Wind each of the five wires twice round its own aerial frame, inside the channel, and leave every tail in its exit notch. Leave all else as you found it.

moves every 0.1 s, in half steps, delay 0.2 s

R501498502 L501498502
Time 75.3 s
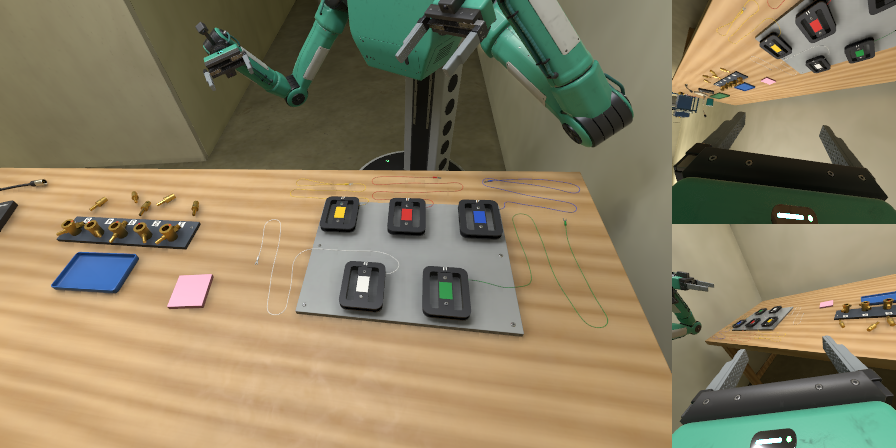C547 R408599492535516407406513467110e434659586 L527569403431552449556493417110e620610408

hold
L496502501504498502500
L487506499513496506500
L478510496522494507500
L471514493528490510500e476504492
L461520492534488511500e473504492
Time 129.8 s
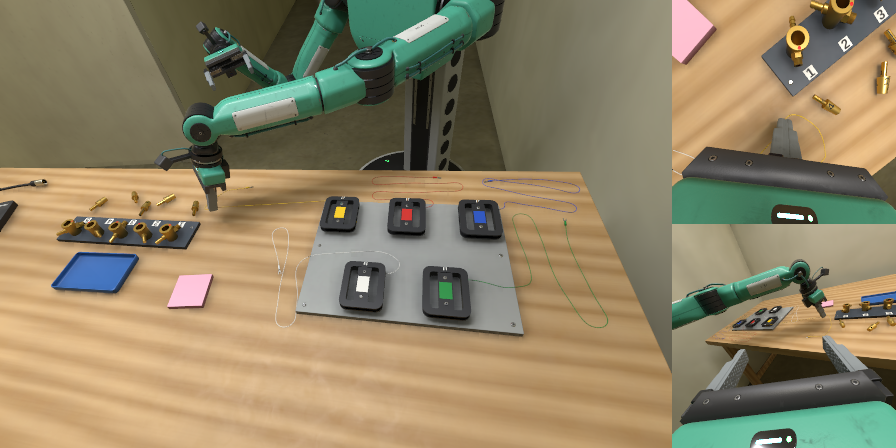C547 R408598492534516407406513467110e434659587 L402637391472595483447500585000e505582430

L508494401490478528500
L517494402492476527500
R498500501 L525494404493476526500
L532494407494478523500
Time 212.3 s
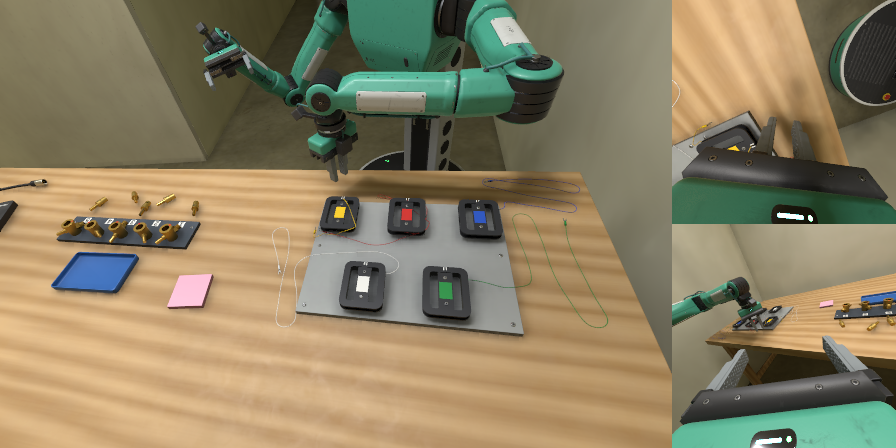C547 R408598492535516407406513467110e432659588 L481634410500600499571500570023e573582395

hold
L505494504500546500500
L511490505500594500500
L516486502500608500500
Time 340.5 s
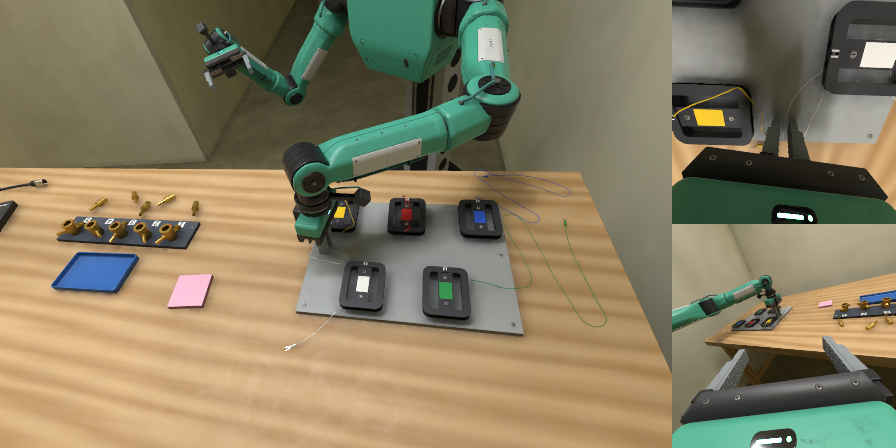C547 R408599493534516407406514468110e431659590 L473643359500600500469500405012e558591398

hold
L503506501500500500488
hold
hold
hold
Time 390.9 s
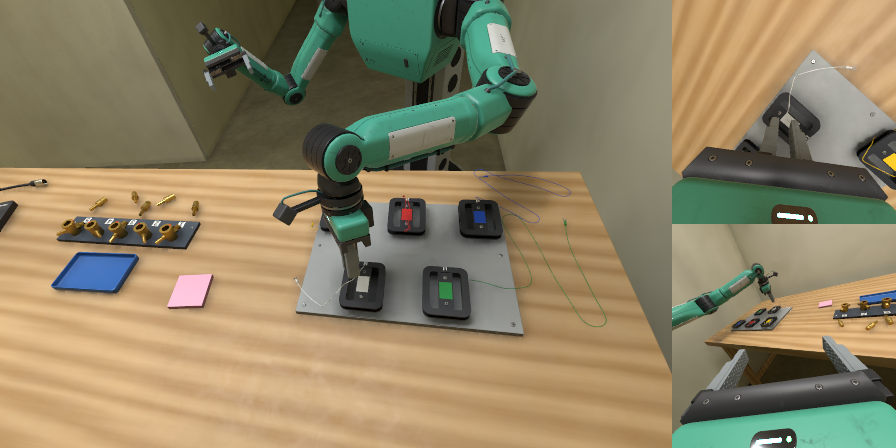C547 R408599492534516407406514468110e431659590 L488623331501597474468525592016e563586397

L622490532514570467500
L628496530514560471500
L628500530514554474500
L626506531514550478500
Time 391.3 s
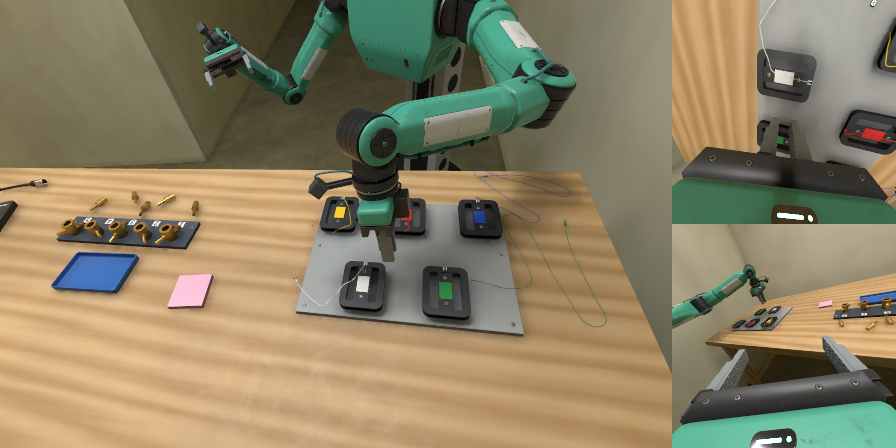C547 R408599492534515407406514468110e431659590 L508621337512597478529518594016e581585395

L625512532514550481500
L624518530512550485500
L621522530514552488500
L620526528514558488500
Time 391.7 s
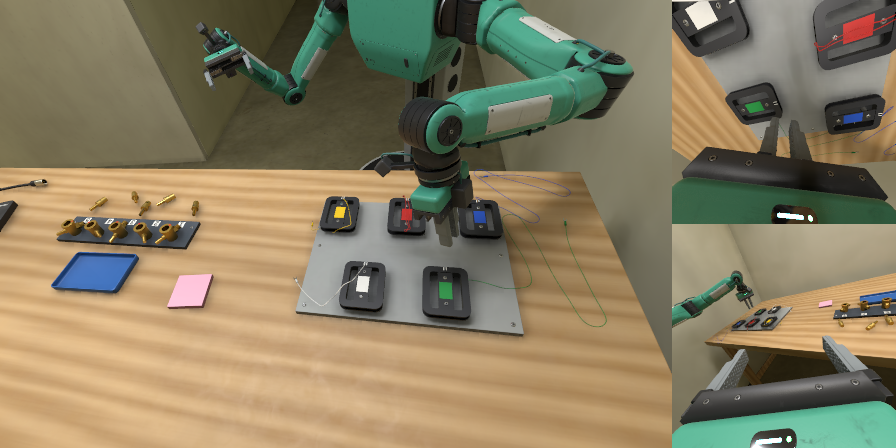C547 R408599492534516407406514468110e431659590 L536622343519596481565502576016e605585398

L614530527514560488500
L592528523514558488500
L562522517512554489500
L533514509509540492500
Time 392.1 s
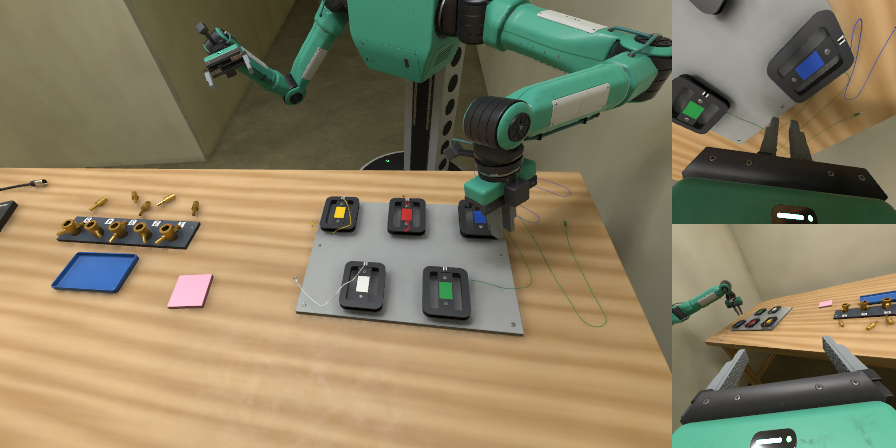C547 R408599492534516407406514468110e431659590 L562628349520596482590489541016e629584407

L516508506506526494500
L505500504503514498500
hold
L501496502500502500500
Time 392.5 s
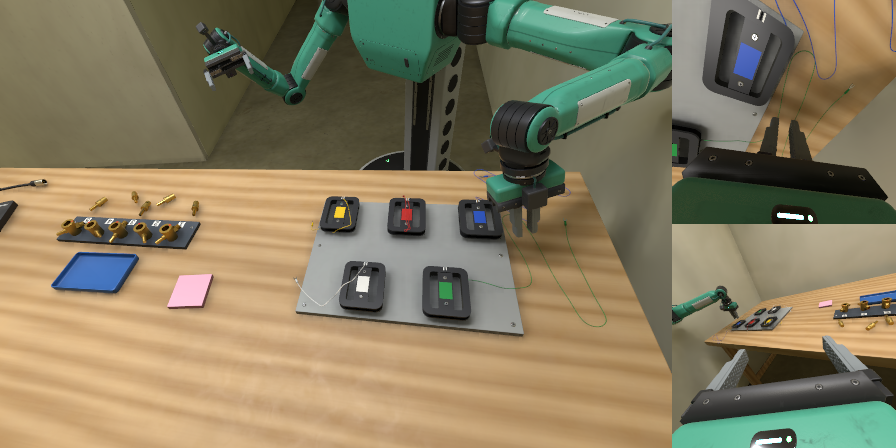C547 R408599492534516407406514468110e431659590 L571632351521596482598481510016e637584412

hold
L499498503
hold
hold
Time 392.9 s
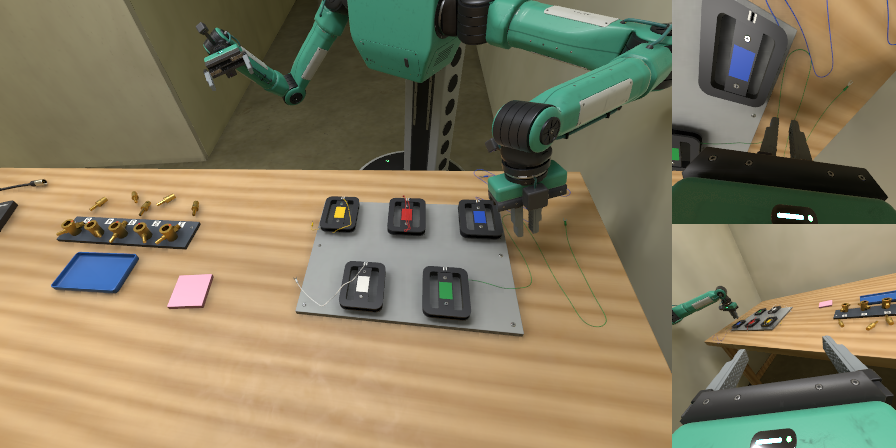C547 R408599492534516407406514468110e431659590 L571632351520596482598481507016e637584412

hold
L501500504506498508497
L501504504513496516500
L502514503515496519500
L501524504516494521500
L501532504516494521500
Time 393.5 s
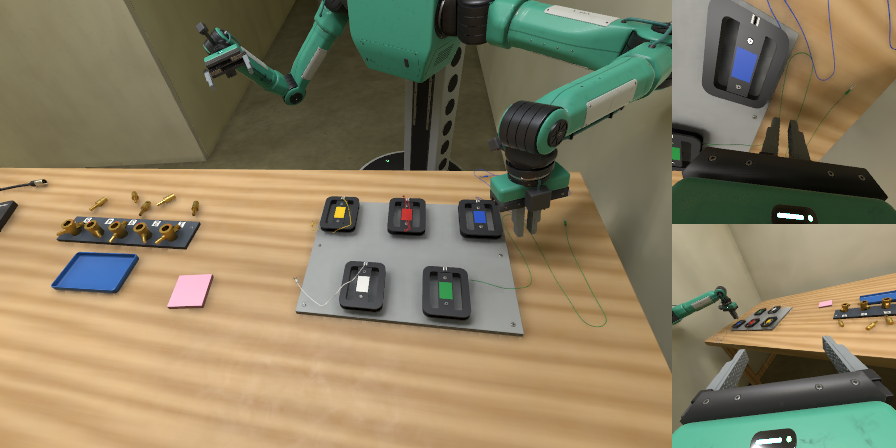C547 R408599492534516407406514468110e431659590 L571633352515598487599486507013e638584413

L501536504514496517500
L499534503508498509500
L499528503
L499520503
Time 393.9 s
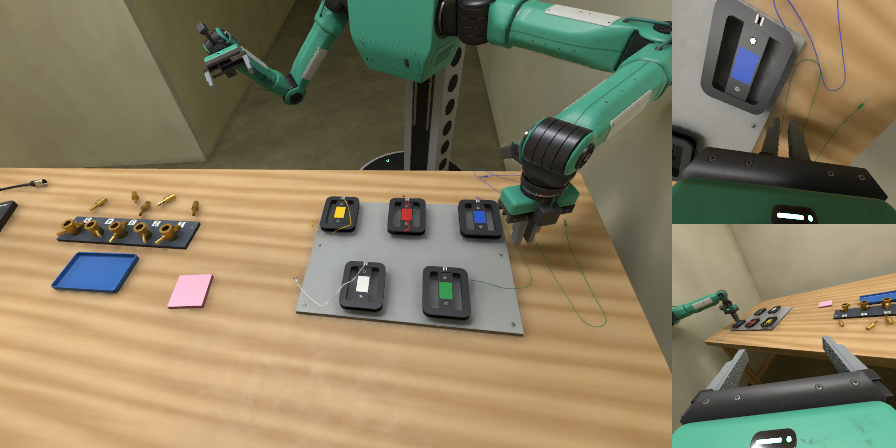C547 R408599492534516407406514468110e431659590 L571640352501600499599500510013e640584414

L501516504500500500500
L499514503
L499514503
L499516503500500500487
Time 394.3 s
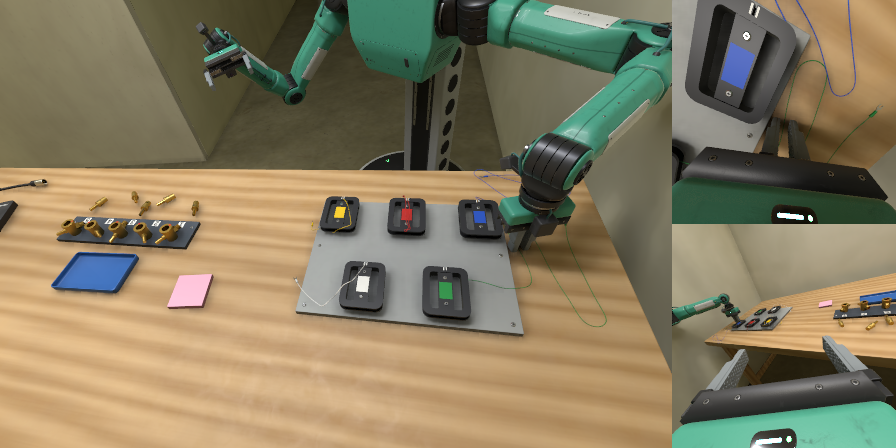C547 R408599492534516407406514468110e431659590 L571645352500600500599500511013e640585414

hold
hold
L494516502
R500498500
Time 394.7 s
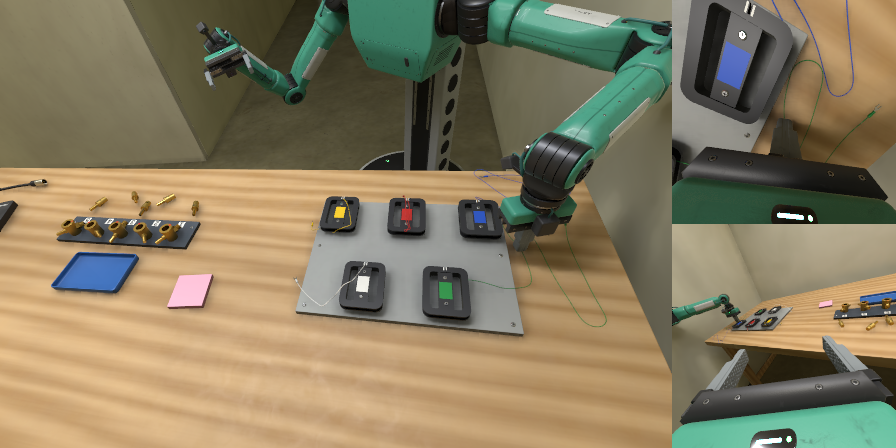C547 R408599493534515407406514468110e431659590 L572645352500600500599500511000e640585414

hold
hold
hold
L496496501501496502500
L498476497501490502500
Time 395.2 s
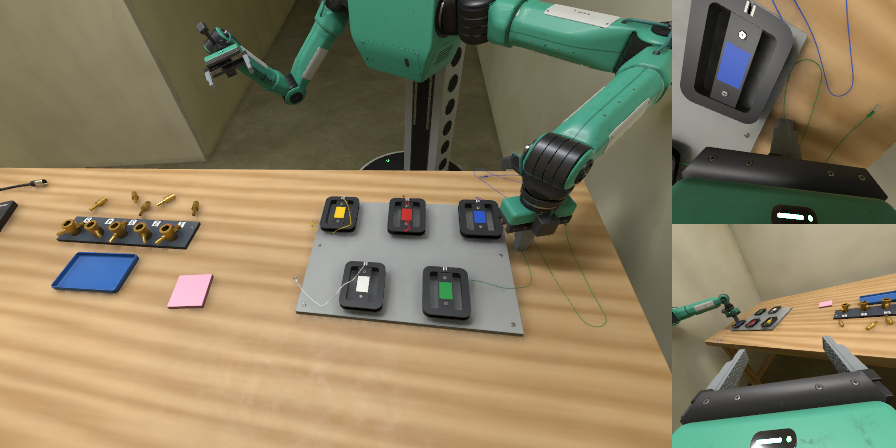C547 R408599493534515407406514468110e431659590 L572645352500600500599500511000e640585414

L498458494499486503500
R502496506 L495448496498484501500
L490450492500484500500
L487456487500484500500e479494483
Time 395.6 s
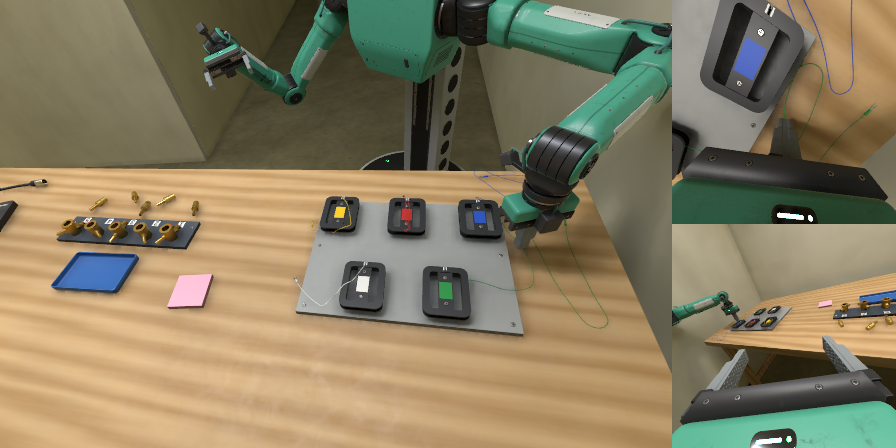C547 R408599492534516407406514468110e431659590 L571640351499600500598501519000e640584414

L492472491500490500500e487492487
hold
hold
hold
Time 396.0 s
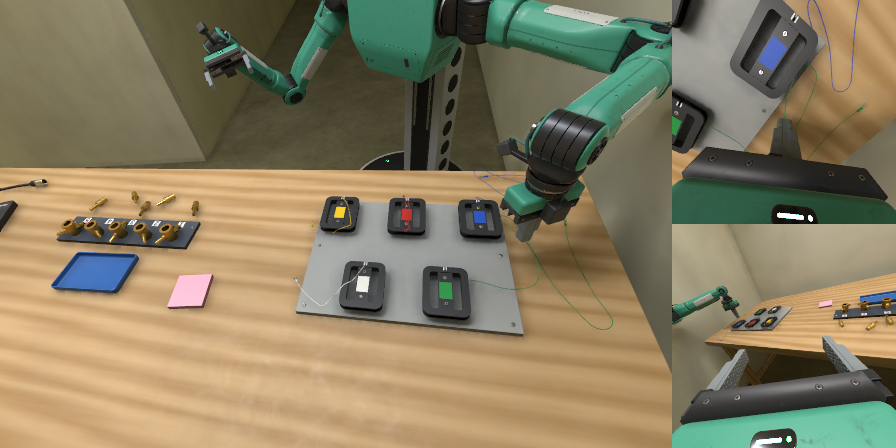C547 R408599492534516407406514468110e431659590 L569633348499600500596501528000e637583412

R499500503
L499498503
hold
L499498503
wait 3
L494486502500498500500
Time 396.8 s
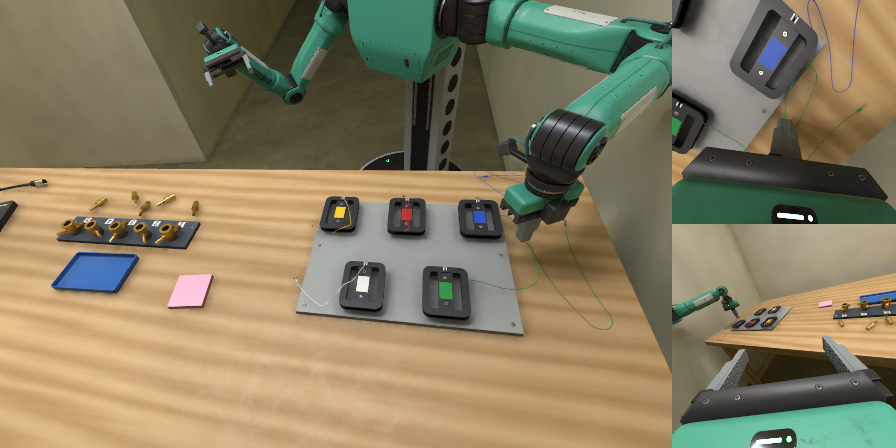C547 R408599492534516407406514468110e431659590 L569633349499600500596501528000e637583412

L487474499500496500500
L481470501500494500500
L476472504499494498500
L452474508499490498500
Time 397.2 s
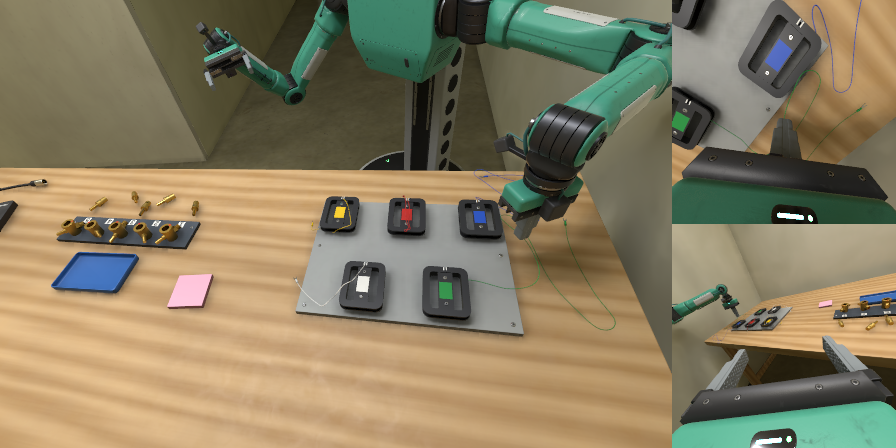C547 R408599492534516407406514468110e431659590 L567630348499600501596501530000e636583411

L427476513500484500500
L413484517500482500500
L413492517500484500500
L413502517500486500500
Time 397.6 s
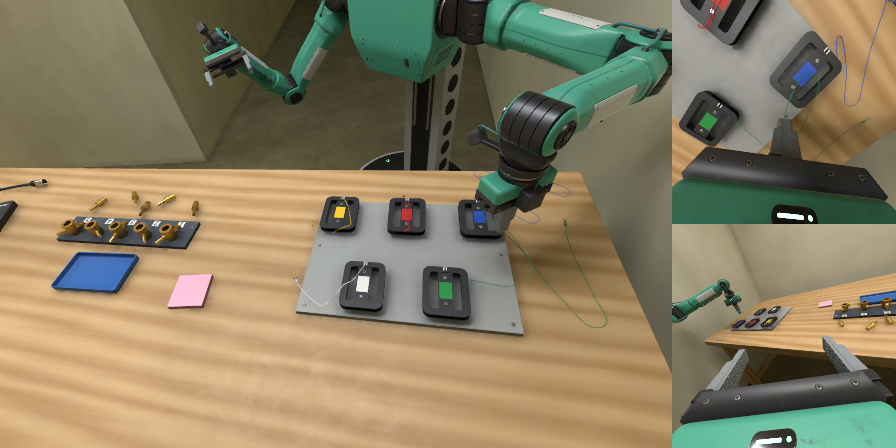C547 R408599492534516407406514468110e431659590 L554625350499600500592500539000e629583407

L413510514500488500500
L413514514498490501500
L413516514498492501500
L415520513500492500500
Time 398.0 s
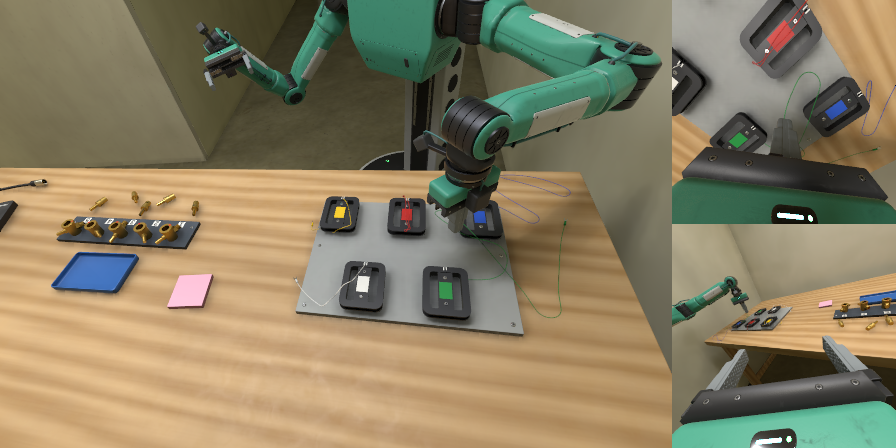C547 R408599492534516407406514468110e431659590 L535626352500600501588500548000e615585401

R501498502 L415522513500494500500e427506484
L415520513498496501500e426506487
L415516513498496501500e423504489
L413514514500494500500e422508495
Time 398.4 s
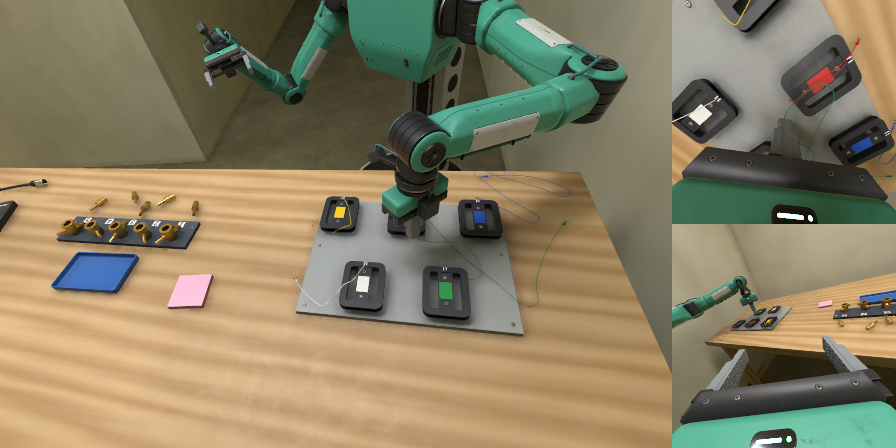C547 R408599492534516407406514468110e431659590 L516632355500600501585500553000e600586397

L416512515e421510497
L434510513498498501500e437506499
L453506509498498501500
L476500507
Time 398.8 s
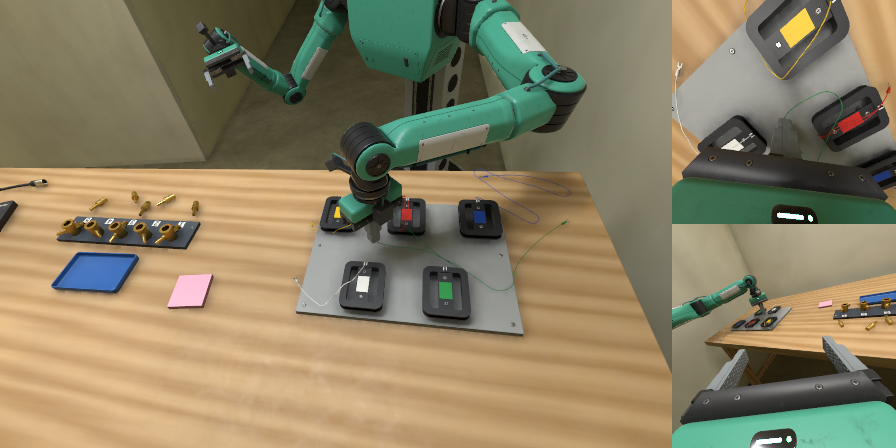C547 R408599492534516407406514468110e431659590 L497635357500600501583500555000e583588395

hold
hold
hold
hold
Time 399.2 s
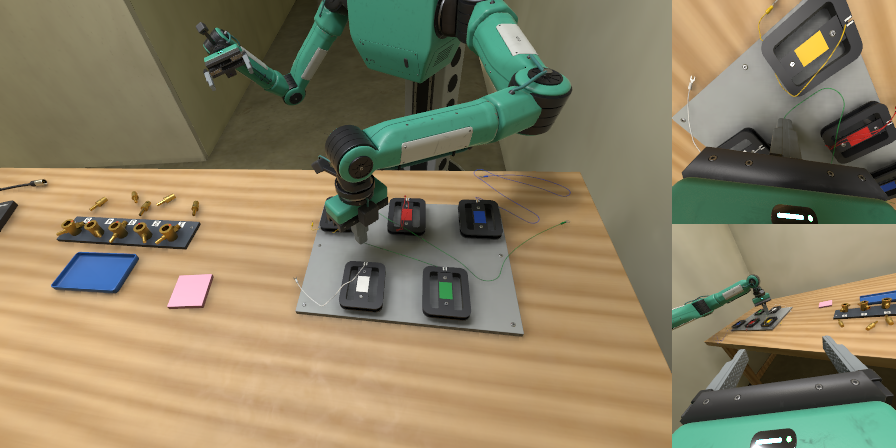C547 R408599492534516407406514468110e431659590 L492636358500600500583500556000e578588395

hold
L503498501
hold
hold
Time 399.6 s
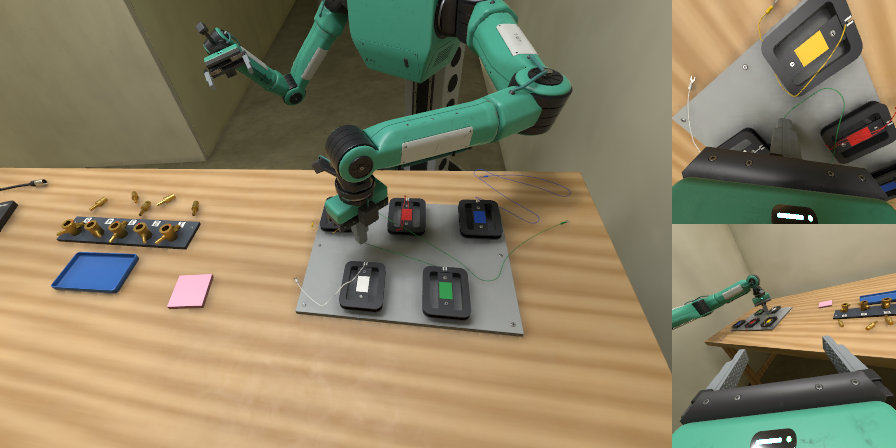C547 R408599492534516407406514468110e431659590 L492636358499600500583500556000e578588395

hold
hold
L499502503507500514500
L498506504515500526500
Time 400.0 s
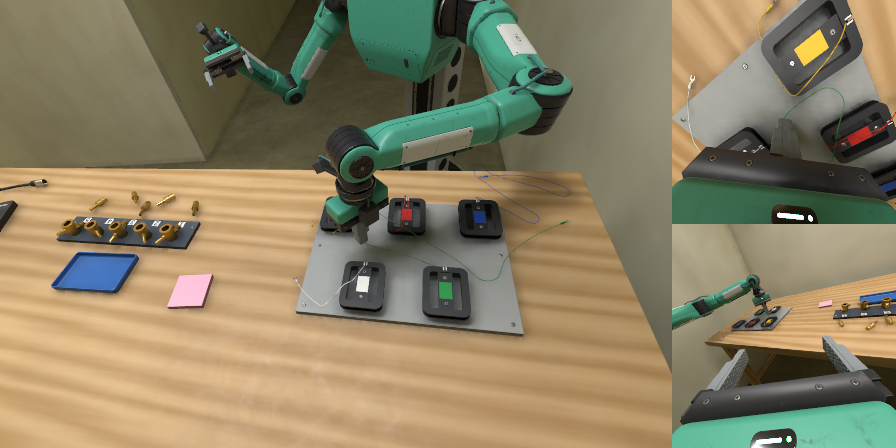C547 R408599492534516407406514468110e431659590 L493636358499600500583500556000e578588395

L499504503511500519500
hold
hold
hold
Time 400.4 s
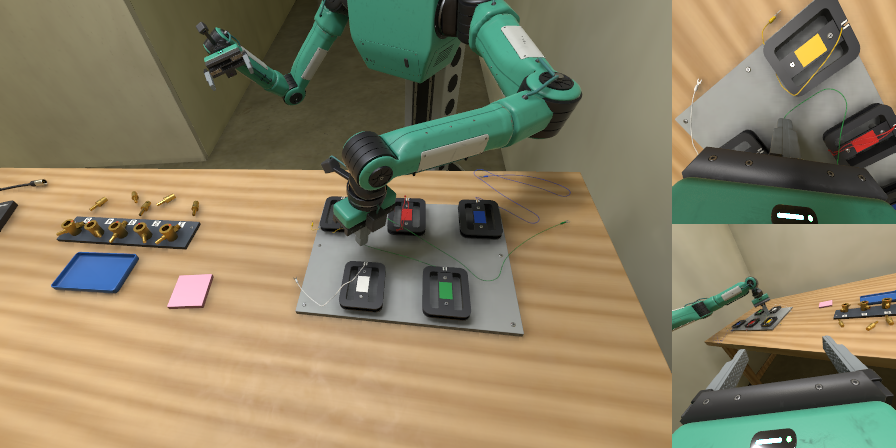C547 R408599492534516407406514468110e431659590 L492637358487599507582507556000e582591395

hold
hold
L499498503
L496498505
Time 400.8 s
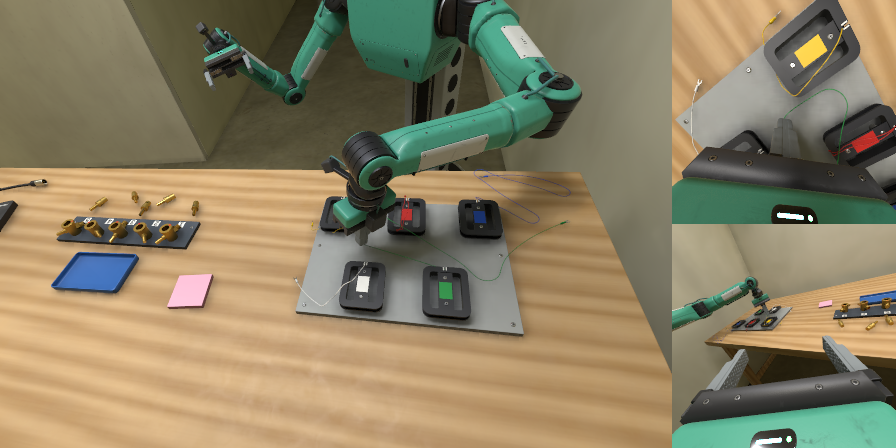C547 R408599492534516407406514468110e431659590 L492637358487599507582507556000e583591395

L493498507501500502500
L488498508
L501496502
hold
L499496503500500500500
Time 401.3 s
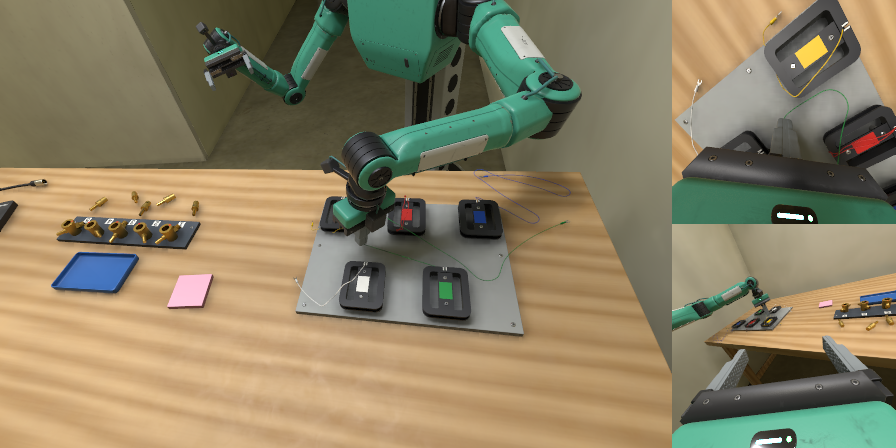C547 R408599492534516407406514468110e431659590 L492637358487599507582507557000e582591395

R501498502 L499498503
L499498503
hold
hold
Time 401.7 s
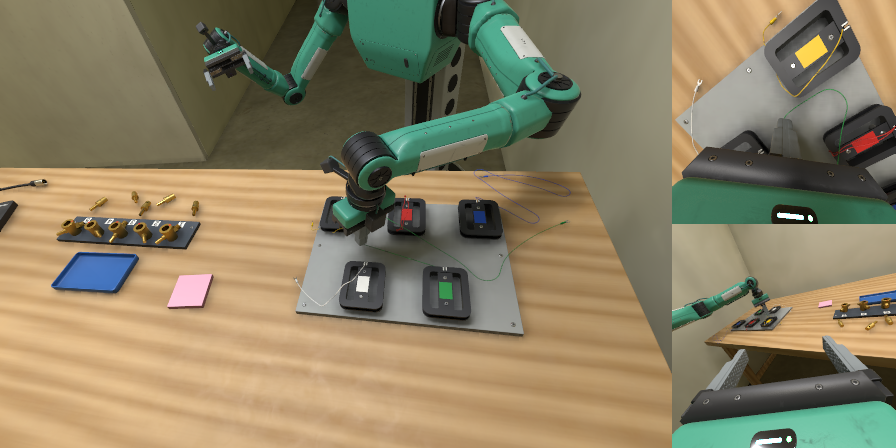C547 R408599492534516407406514468110e431659590 L492637358487599507582507556000e582591395

L484490484501492509500
L470482462503484515500
L467480447501482516500
L471482442498480516500
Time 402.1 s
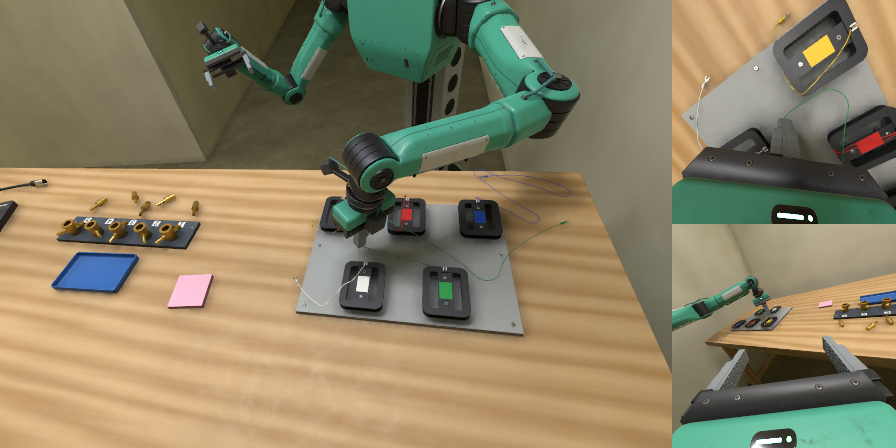C547 R408599492534516407406514468110e431659590 L491636355483598507579510560000e582591395

L481474446498478523500
L488464453498478530500
L496458457496480534500
L498462461492482532500
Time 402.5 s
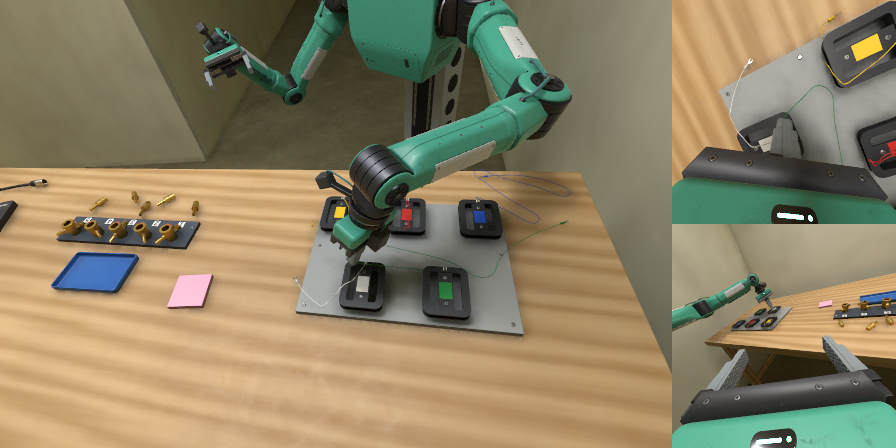C547 R408599492534516407406514468110e431659590 L488632342469595503567519572000e578590395

L502472456490478514500
L501484451493476493500
L499494452497478481500
L499504455501480476500
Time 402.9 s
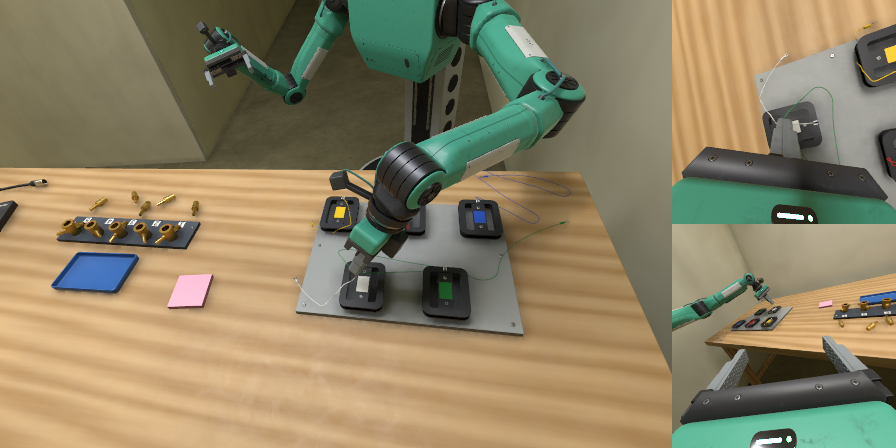C547 R408598492534516407406514468110e431659590 L489627332459591492552530580000e583591395

L499512455504480473500
L502520456504478473500
L508524454493476483500
L517526450484474494500
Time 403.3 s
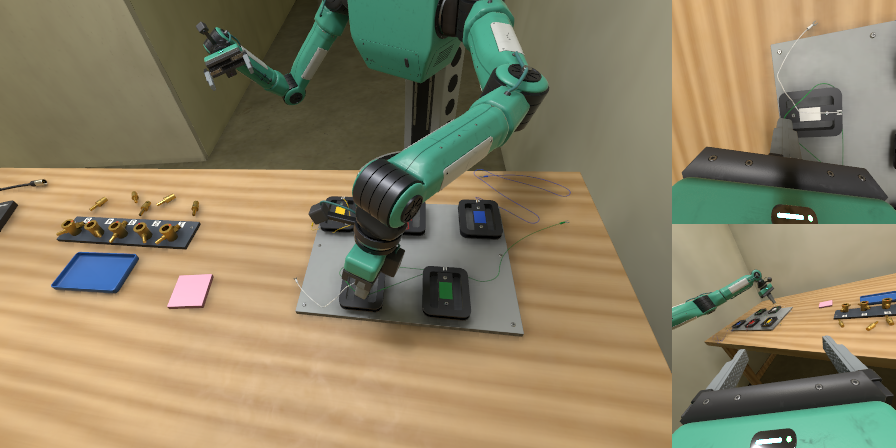C547 R408598492534516407406514468110e431659590 L492630322480597491543517589000e567586396

L530524448482472502500
L538522448484470506500
L544516454488468508500
L550508459491466508500
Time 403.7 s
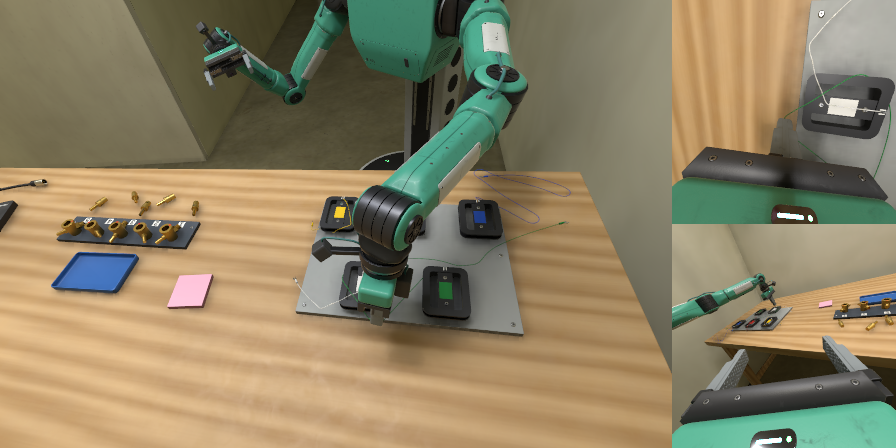C547 R408598492534516407406514468110e431659590 L498636312489597480525522594000e559585397

L557502462494464509500
L559500470498464508500
L552498477500464507500
R501500502 L542498487502464506500
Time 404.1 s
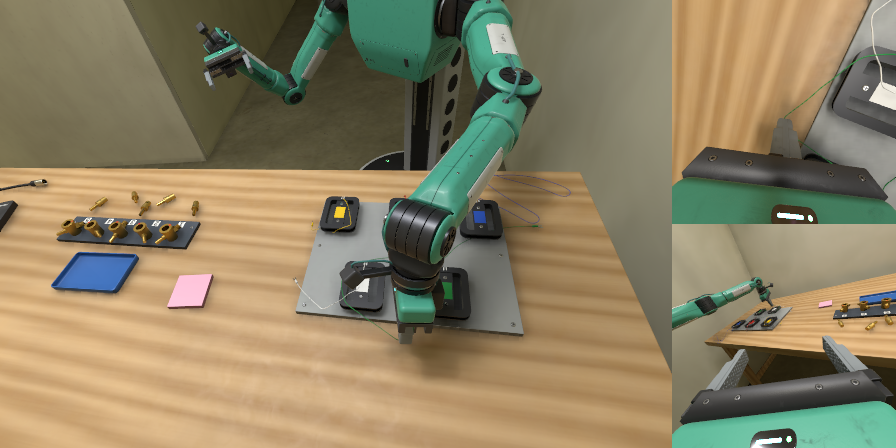C547 R408599493534515407406514468110e431659590 L510638304490596475498525597000e565587396

L538498492503462505500
R501498502 L538498496505462504500
L537498502507464503500
L535498506507462500500
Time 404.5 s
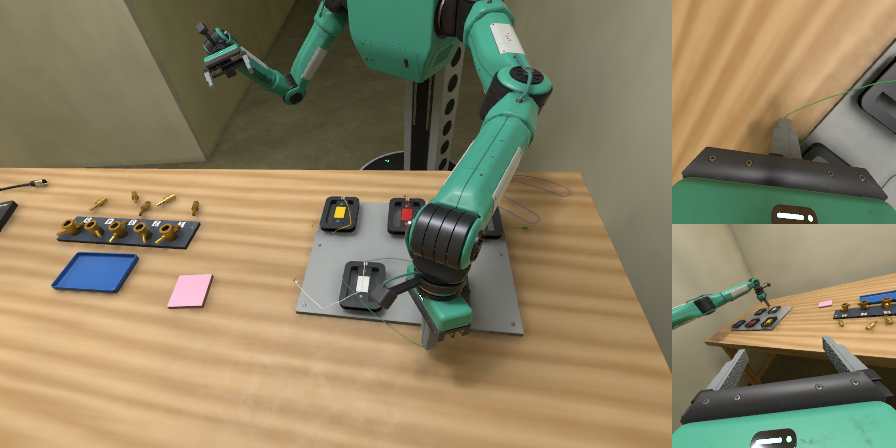C547 R408599492534516407406514468110e431659590 L518639302494597476471521593000e569587396

L533498509507462500500
L531498513506464498500
R501498502 L525498512506468498500
L519498511505476497500
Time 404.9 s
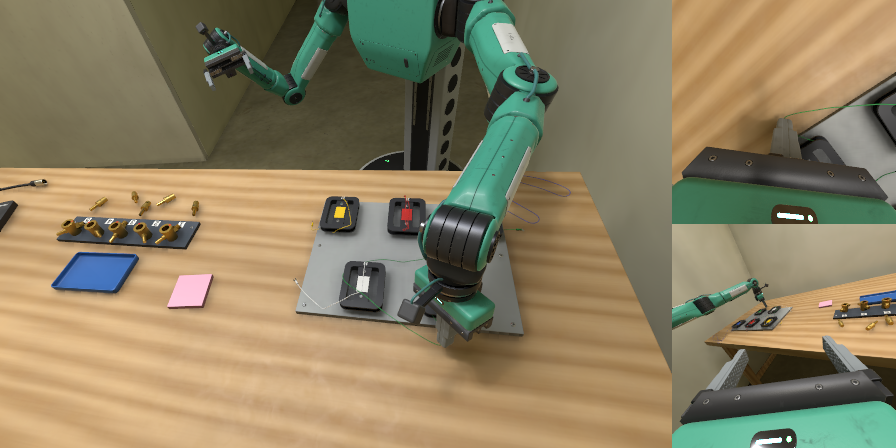C547 R408599492534516407406514468110e431659590 L525639304499598481446515583000e571587395

L510496508503488498500
hold
L502498503
hold
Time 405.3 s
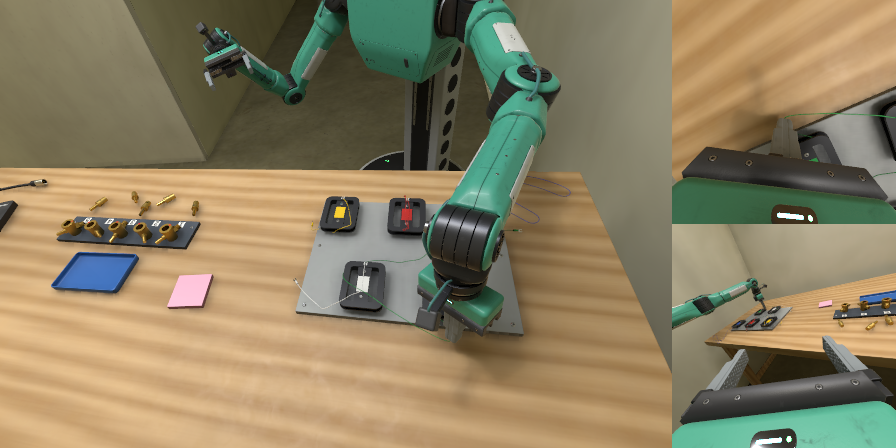C547 R408599492534516407406514468110e431659590 L528639305503599484434513574000e572586395

L502498503499500498510
hold
hold
L501496502
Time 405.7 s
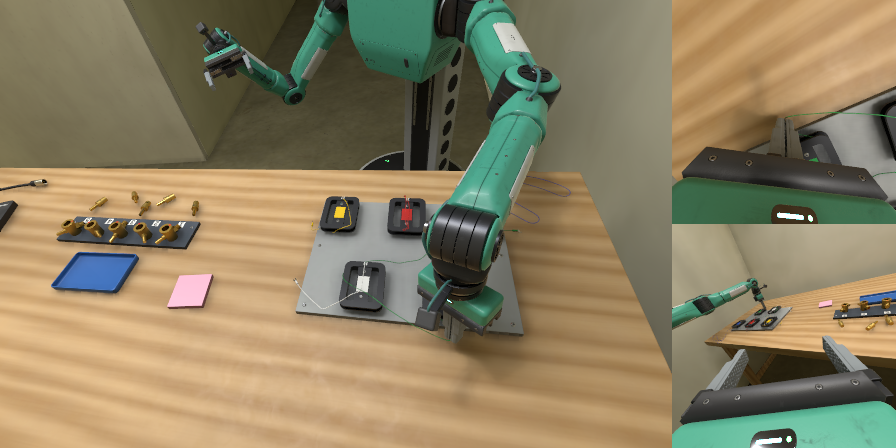C547 R408599492534516407406514468110e431659590 L528639305503599484434514574009e572586395

L501494502500500500506
L498478504
L497462507
L496454508
